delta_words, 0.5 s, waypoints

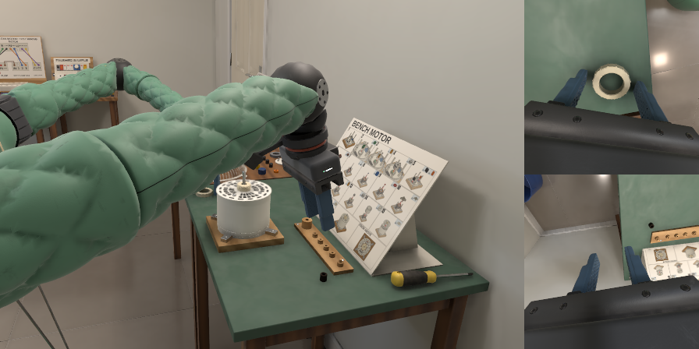R 101 300 613, 24 96 11, -39 -1 92, 40. L -173 523 1238, 0 100 0, -98 0 19, 72. Camera 540, 1 35 94, 100 -3 0

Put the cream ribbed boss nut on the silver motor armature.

R right 0 L right 0 tipaway 0 close 29
